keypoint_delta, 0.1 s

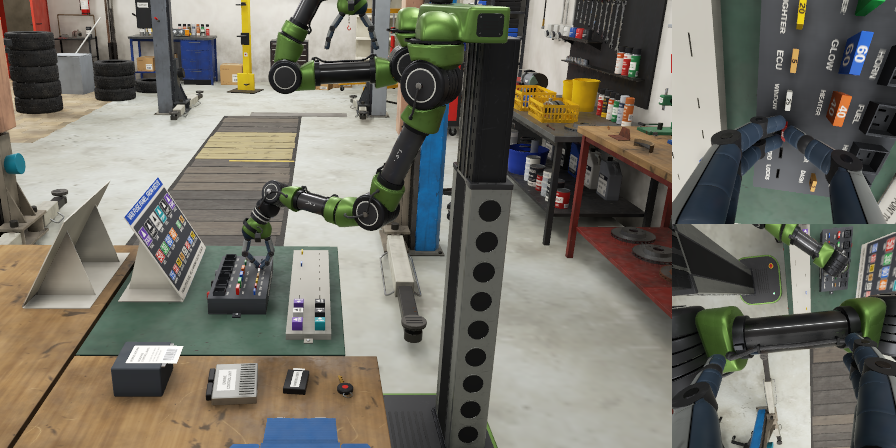R 49 147 2041, 0 100 0, -100 0 -2, 126, tips 0 -75 146, 12 74 147, -12 74 147. L -225 800 1870, 5 100 0, -100 5 -6, 0, tips 0 8 143, 12 -7 145, -12 -8 145. Base. Camera 1647, 1 33 94, 100 -2 0

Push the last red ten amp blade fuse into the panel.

R500500500 L500497500501501499501501500t500482491i500517492m500516493 B500500500
